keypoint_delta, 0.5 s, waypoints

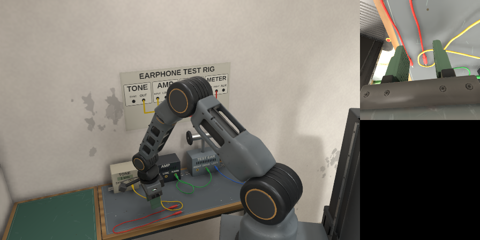R -120 682 865, 8 100 5, -42 -1 91, 40. Base. Camera 1526, -1 38 93, 100 3 0

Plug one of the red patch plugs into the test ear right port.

R501515501498501498499501498 B500500500
